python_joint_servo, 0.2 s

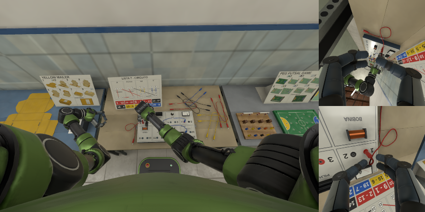R joints -42 18 64 -15 -90 -48, 455 130 96, 6 40 -92, -6 92 40, 19, tips 0 -19 146, 12 17 146, -12 17 147. L joints 47 9 79 47 -95 157, 404 378 183, -20 -73 -65, 96 -1 -28, 15, tips 0 17 130, 12 -15 131, -12 -16 131. Torso joints 816. Base. Head 0 62. Camera 96 1 1004, 47 0 -88, 0 -100 0
right.servo_j([-0.739, 0.309, 1.119, -0.268, -1.564, -0.831])
right.gripper.move(0.019)
right.move_thumb(0.000, -0.019, 0.146)
right.move_index(0.012, 0.017, 0.146)
right.move_middle(-0.012, 0.017, 0.147)
left.servo_j([0.820, 0.164, 1.379, 0.820, -1.651, 2.748])
left.gripper.move(0.015)
left.move_thumb(0.000, 0.017, 0.130)
left.move_index(0.012, -0.015, 0.131)
left.move_middle(-0.012, -0.016, 0.131)
torso.move(0.816)
base.move(0.000, 0.000, 0.000)
head.move(0.000, 1.082)

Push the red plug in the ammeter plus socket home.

right.servo_j([-0.739, 0.306, 1.129, -0.267, -1.571, -0.833])
